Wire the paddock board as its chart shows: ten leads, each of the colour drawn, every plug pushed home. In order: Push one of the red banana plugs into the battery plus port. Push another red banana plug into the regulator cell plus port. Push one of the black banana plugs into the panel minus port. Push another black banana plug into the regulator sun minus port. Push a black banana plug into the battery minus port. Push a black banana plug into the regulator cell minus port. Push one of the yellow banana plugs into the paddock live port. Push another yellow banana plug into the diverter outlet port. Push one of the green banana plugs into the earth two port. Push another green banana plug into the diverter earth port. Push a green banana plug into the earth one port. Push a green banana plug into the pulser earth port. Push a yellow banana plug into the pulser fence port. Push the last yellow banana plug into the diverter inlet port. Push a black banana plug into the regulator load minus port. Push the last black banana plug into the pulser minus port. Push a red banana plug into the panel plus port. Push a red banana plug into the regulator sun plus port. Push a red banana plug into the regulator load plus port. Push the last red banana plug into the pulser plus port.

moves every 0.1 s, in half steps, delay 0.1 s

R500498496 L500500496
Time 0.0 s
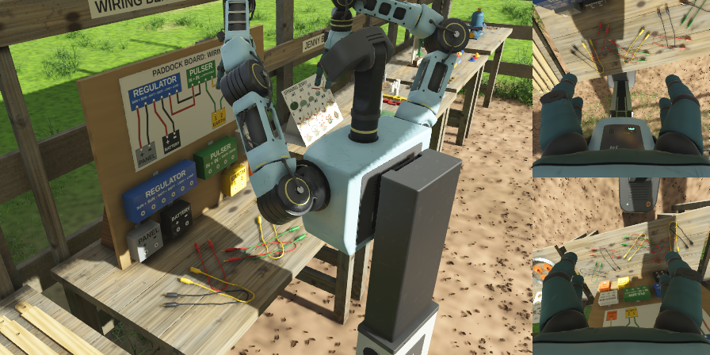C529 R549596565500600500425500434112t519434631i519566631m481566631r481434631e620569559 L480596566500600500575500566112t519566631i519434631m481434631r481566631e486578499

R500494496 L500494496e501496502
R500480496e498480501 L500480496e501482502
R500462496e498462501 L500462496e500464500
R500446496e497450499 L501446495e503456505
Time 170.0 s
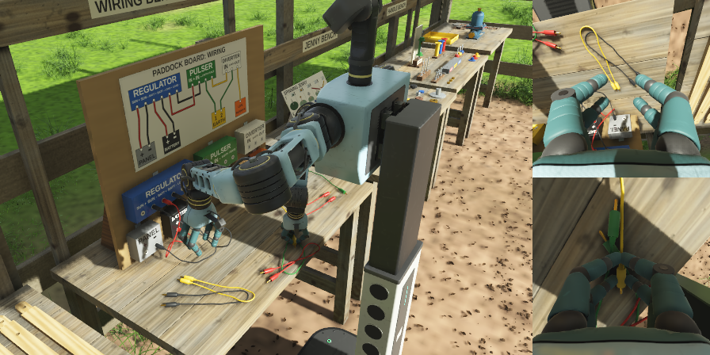C529 R521741573500595533600499501000t519494629i519505629m481512630r481488630e539648617 L451687497495600504428500430035t519526631i519474631m481474631r481526631e493605435

hold
hold
R505490504499500503500
R510480508498498504500
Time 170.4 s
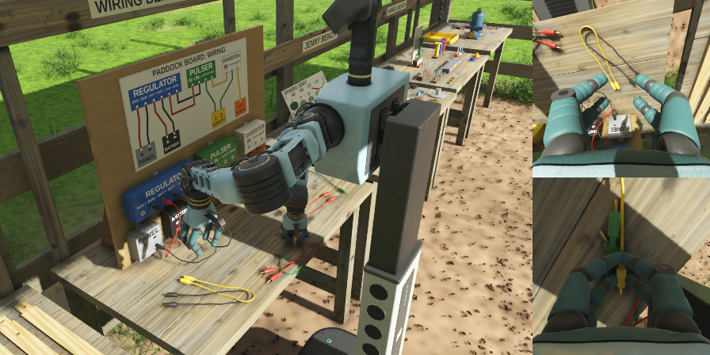C529 R521740573500595533600499501000t519494629i519505629m481512630r481488631e539648618 L451687497495600504428500430035t519526631i519474631m481474631r481526631e493605435

R523480526489496502500
R537488543479494501500
R544502555464492498500
R543510553455494499500
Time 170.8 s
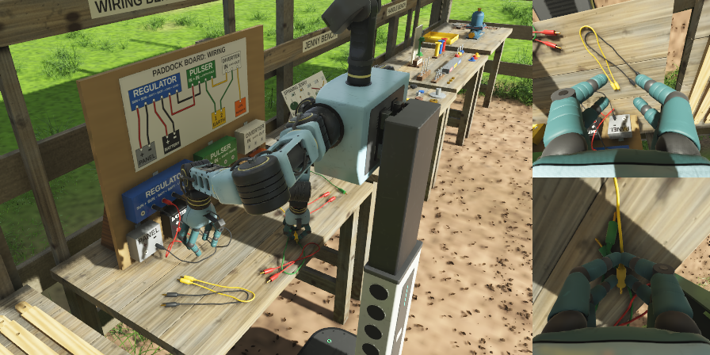C529 R525738579499597522600500505000t519494629i519505629m481512630r481488631e543644629 L451687497495600505428500430035t519526631i519474631m481474631r481526631e493605435

R531520540457496498500
R518526522467498499500t499510495i500483490m500476488r500524488e556500551
R508520509481498500500t499505497i500490494m500482492r500517492
Rt500494501i500504500m500495498r500505498
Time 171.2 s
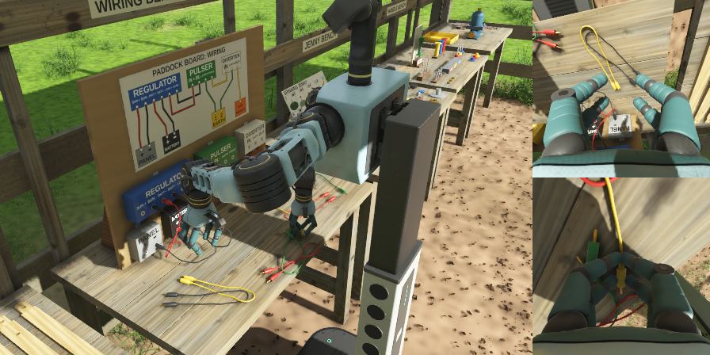C529 R529742584499600502600500507000t519494629i519505629m481512631r481488631e553642640 L451687498495600504428500430035t519526631i519474631m481474631r481526631e493605435

R503500501497500499500t500488502i500513502m500504500r500496500
R503496501t500489502i500514503m500505500r500495500
Rm500505500r500495500
Ri500505501m500503500r500497500
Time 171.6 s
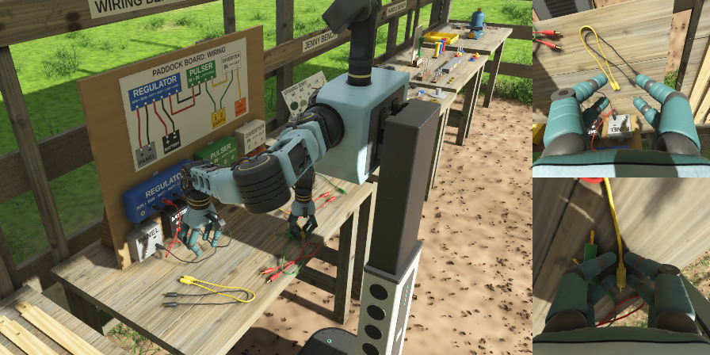C529 R529742584500600500600500507016t519483631i519516630m481516631r481484631e553642641 L451687497495600504428500430035t519526631i519474631m481474631r481526631e493605435

Rt500500501i500501500m500501500r500499500
hold
Rt500501500i500499500
R503500501t500502499m500499500
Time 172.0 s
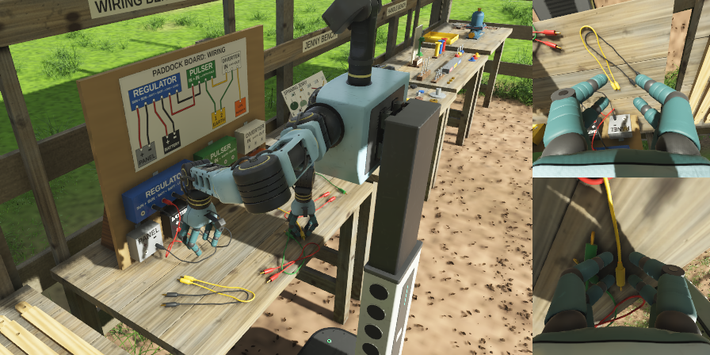C529 R529742584500600500600500507019t518482632i519518631m481518631r481482631e553642641 L451687497495600504428500430035t519526631i519474631m481474631r481526631e493605435

R501500506500498500500i500499500r500501500
R500500512501496502500
R500504512
R501506509
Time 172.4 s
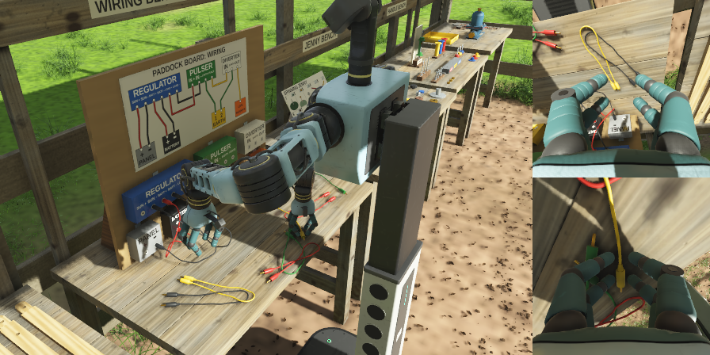C529 R529742585499600500600501508017t518484631i519517631m481517631r481483631e553642642 L451687497495600504428500430035t519526631i519474631m481474631r481526631e493605435

R502508503
R503506501t500504500i500496500m500496500r500504500
R503506501
Rt500504500i500496500r500504500
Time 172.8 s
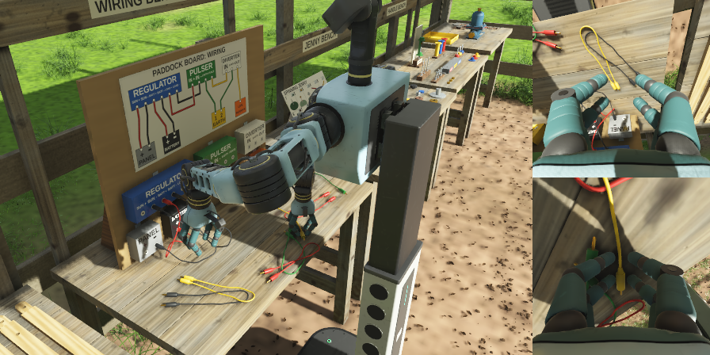C529 R529742585499600500600501509012t518487631i519515631m481515631r481485631e554642642 L451687497495600504428500430035t519526631i519474631m481474631r481526631e493605435

R500508500t500504500i500496500m500496500r500504500
R498510501i500496500m500496500r500505500
Ri500496500
R501512502i500497499m500496499r500504499
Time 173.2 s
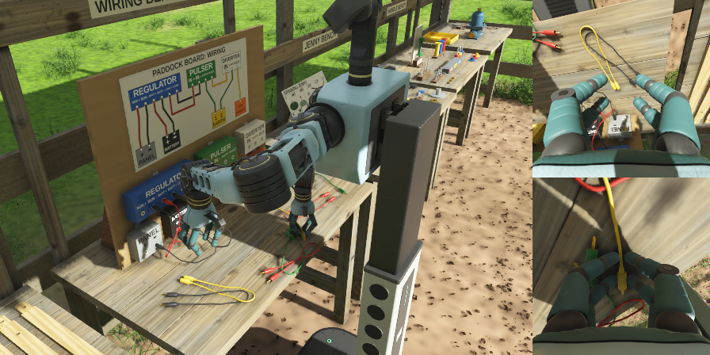C529 R529742585500600500600500509004t518490631i519511631m481515631r481488631e553642642 L451687497495600504428500430035t519526631i519474631m481474631r481526631e493605435

Rt500506497i500489495m500486495r500512495
Rt500513493i500481489m500477489r500522488
Rt500517491i500476486m500471485r500527484
Rr500526485
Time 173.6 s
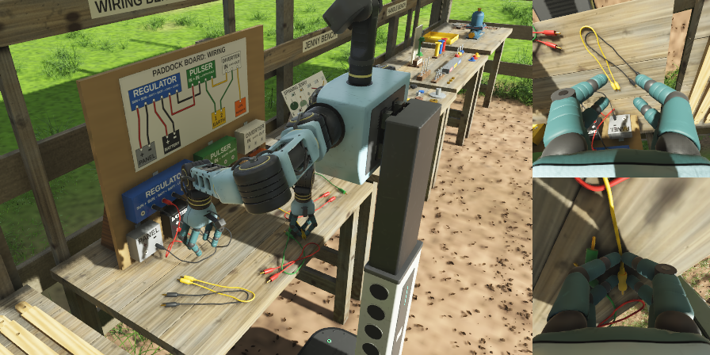C529 R529743585500600500600500509000t519492630i519508629m481513630r481490630e554642642 L451687497495600505428500430035t519526631i519474631m481474631r481526631e493605435

Rt500516492
R501504502
R501480502501502502500
R500450507500508500500
R500420528500524500500
R502408555500542500500
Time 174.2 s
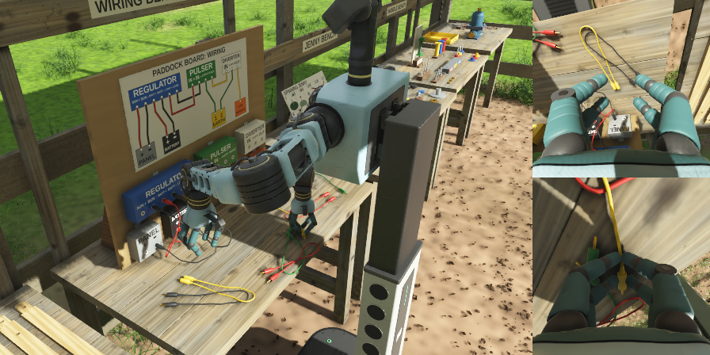C529 R528736587500600500600500504000t519492630i519508629m481513630r481490630e555638645 L451687497495600504428500430035t519526631i519474631m481474631r481526631e493605435

R501412588500562500500
R499426612500576500500
R497438623500586500500
R497444623500590500500
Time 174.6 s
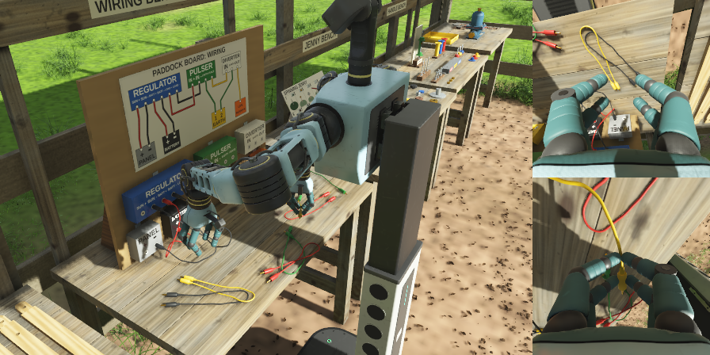C529 R528722604499600500593501464000t519492630i519508629m481513630r481490630e569628656 L451687498495600505428500430035t519526631i519474631m481474631r481526631e493605435

R496446619500594500500
R496448614500596500500
R496448610500596500500
R495450608500596500500
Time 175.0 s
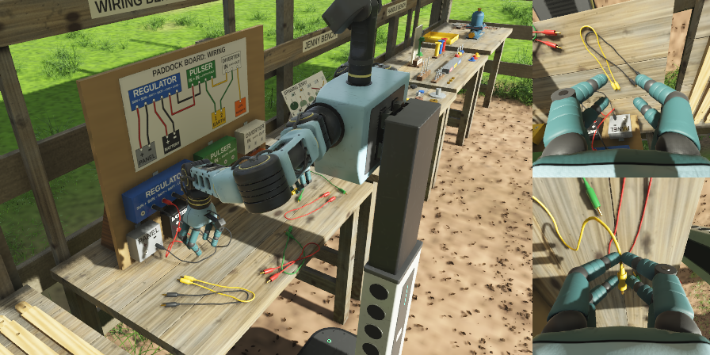C529 R527713624499600500559500419000t519492630i519508629m481513630r481490630e584622660 L451687498495600505428500430035t519526631i519474631m481474631r481526631e493605435

R492448607500596500500
R490450608500596500500e540472504
R487448610501594502500
R483446612503592501500
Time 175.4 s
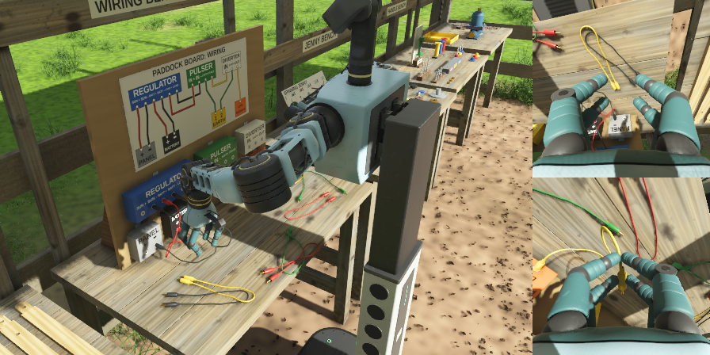C529 R524705642499600500506500400000t519492630i519508629m481513630r481490630e592618661 L451687498495600504428500430035t519526631i519474631m481474631r481526631e493605435

R480444615502588499500
R474448616500584500500
R459458611500572500500
R447470599503558501500
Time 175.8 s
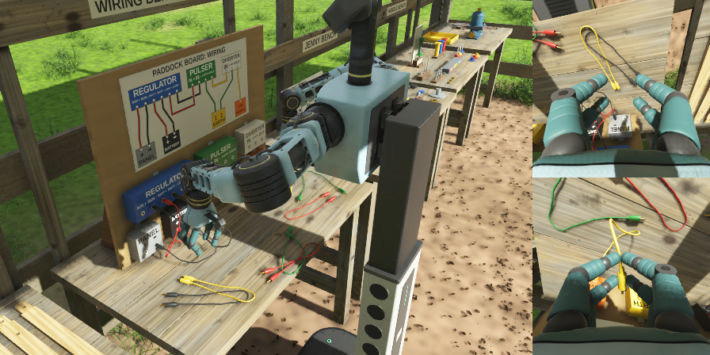C529 R520696660499600500461500408000t518492630i519508629m481513630r481490630e592615662 L451687498495600504428500430035t519526631i519474631m481474631r481526631e493605435

R440484575503538501500
R446496553e440500496
R464502529
hold
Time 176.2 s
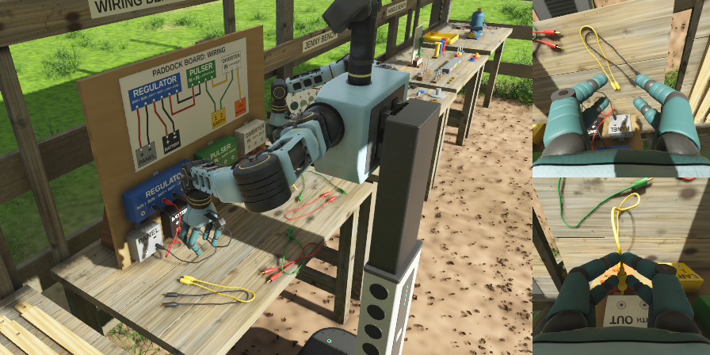C529 R510694673500600501441500419000t518492630i519508629m481513630r481490630e582615661 L451687498495600504428500430035t519526631i519474631m481474631r481526631e493605435

hold
R502498499501500502500
hold
hold
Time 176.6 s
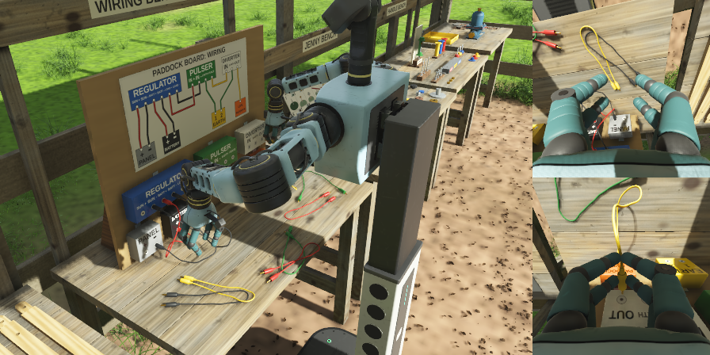C529 R509694674499600501441500419000t518492630i519507629m481513630r481490630e582615661 L451687498495600504428500430035t519526631i519474631m481474631r481526631e493605435

hold
hold
hold
R501498502
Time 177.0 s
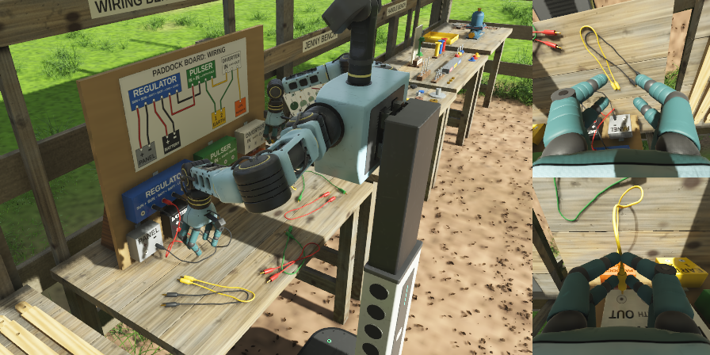C529 R509694674499600501441500419000t518492630i519507629m481513630r481490630e582615661 L451687498495600504428500430035t519526631i519474631m481474631r481526631e493605435

R499498505500502500500
R493500509
R492500510
R491500508
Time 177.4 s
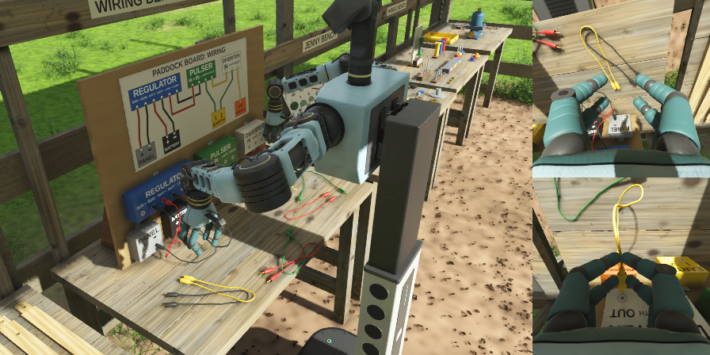C529 R508694675499600501441500419000t518492630i519507629m481513630r481490630e580616661 L451687498495600504428500430035t519526631i519474631m481474631r481526631e493605435

R492498507
R493498504501500502500
R494498506
R496500505
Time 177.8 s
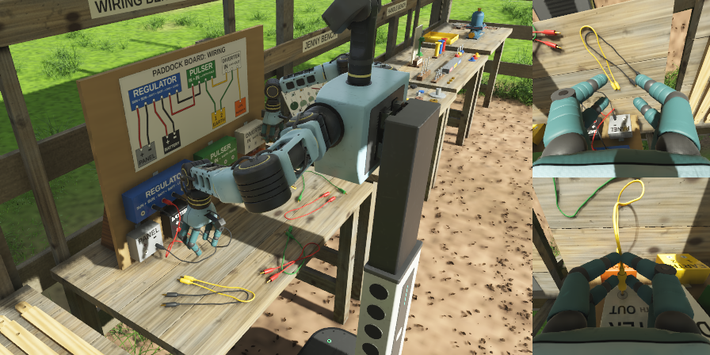C529 R506694676499600501441500419000t518492630i519507629m481513630r481490630e579616661 L451687498495600504428500430035t519526631i519474631m481474631r481526631e493605435

R498500504
hold
hold
hold
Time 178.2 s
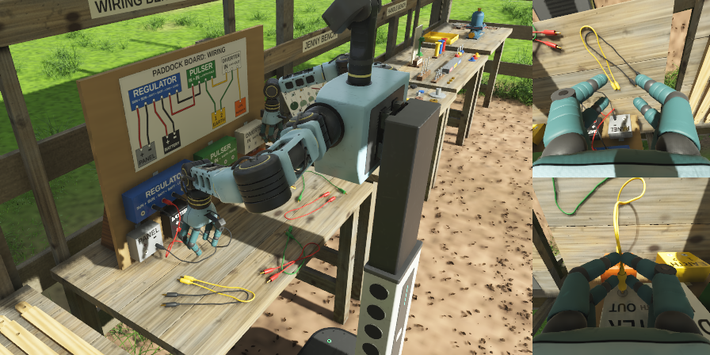C529 R506694677498600502441500419000t518492630i519507629m481513630r481490630e578616660 L451687498495600504428500430035t519526631i519474631m481474631r481526631e493605435

R500498500t500520488i500472481m500467480r500531480
R498500504t500521488i500471480m500466479r500533479
R492500507t500521487m500466478r500533478
R491500508m500466478
R489500509
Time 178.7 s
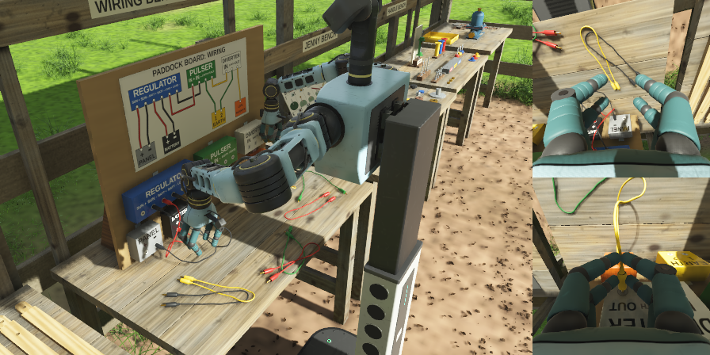C529 R504694677498600502441500419000t518492630i519507629m481513630r481490630e577616660 L451687497495600504428500430035t519526631i519474631m481474631r481526631e493605435

R489502509
R487502510
R486500511
R486500511
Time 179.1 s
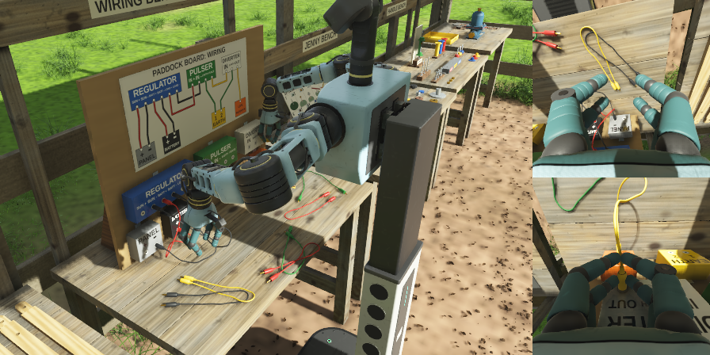C529 R503694678499600501441500419000t518492630i519507629m481513630r481490630e574617660 L452687497495600505428500430035t519526631i519474631m481474631r481526631e493605435

hold
hold
hold
hold
R501500502t500521488m500466479r500532479
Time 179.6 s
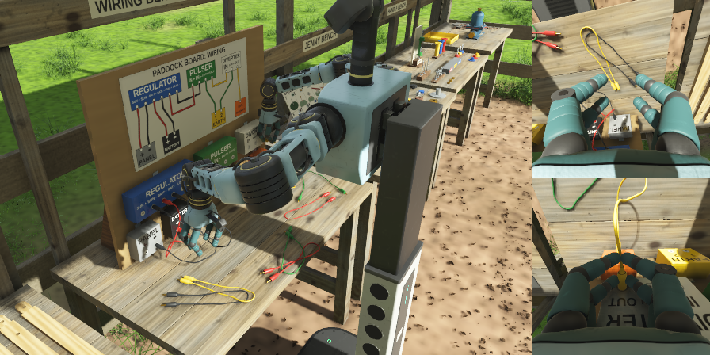C529 R503694678499600501441500419000t518492630i519507629m481513630r481490630e574617659 L452687497495600505428500430035t519526631i519474631m481474631r481526631e493605435

R508498498500500500500t500514492i500479487m500474486r500524486
R509498495t500500498i500497497m500492496r500506496
R510492494t500490501i500511502m500505501r500492501
R523478484t500488502i500513503m500507501r500491502
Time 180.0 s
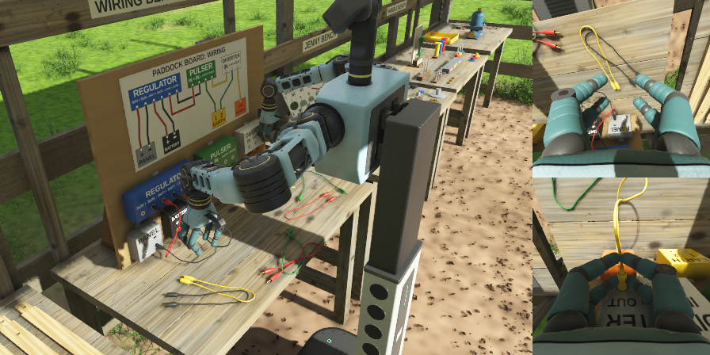C529 R503694678499600501441501419003t518489629i519509629m481514630r481487630e576617660 L451687498495600504428500430035t519526631i519474631m481474631r481526631e493605435

R538462475498504501500t500489502i500514503m500507501r500491502
R559460458498528501500t500496501i500507501r500495501
R573470447500556500500t500495500i500506500m500506500r500494500e572478508
R579494446499584498500t500494500i500506500m500507500r500494500
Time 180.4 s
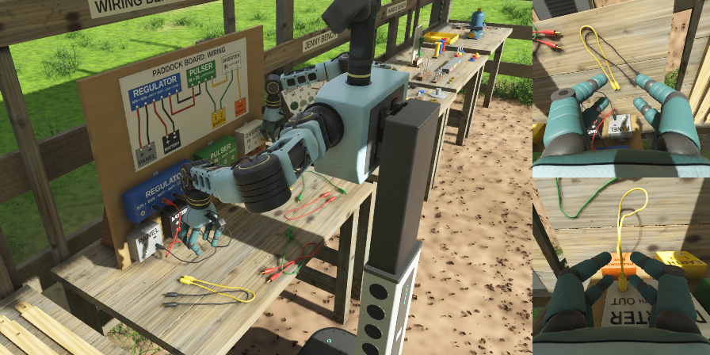C529 R512688672498600502430500428026t518479631i519521631m481521631r481479631e586614662 L451687498495600504428500430035t519526631i519474631m481474631r481526631e493605435

R579518453497600499500t500495500m500505500
R572534461497608499500
R568540469497612499500
R561538473497612499500
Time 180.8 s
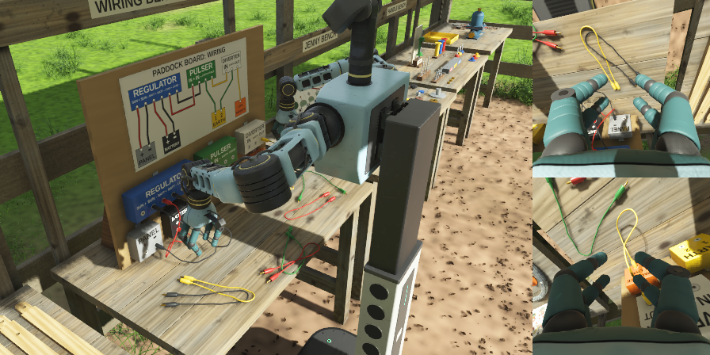C529 R523692666499600502404500473035t518474631i519526631m481526631r481475632e597614661 L451687498495600504428500430035t519526631i519474631m481474631r481526631e493605435

R558536477497614499500
R555534483498614501500e540504493
R555534486498614501500e537504492
R557534489498614501500e534502491
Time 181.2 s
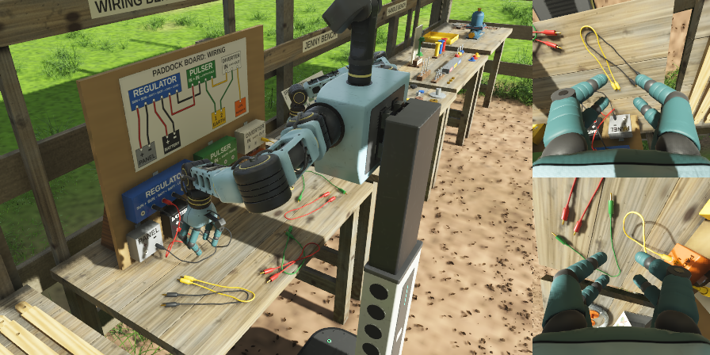C529 R534699662500600501412500547036t518474631i519526631m481526631r481474632e605615660 L451687498495600504428500430035t519526631i519474631m481474631r481526631e493605435

R558534491497614499500
R560534495500614500500
R562534495500612500500
R565534496500612500500
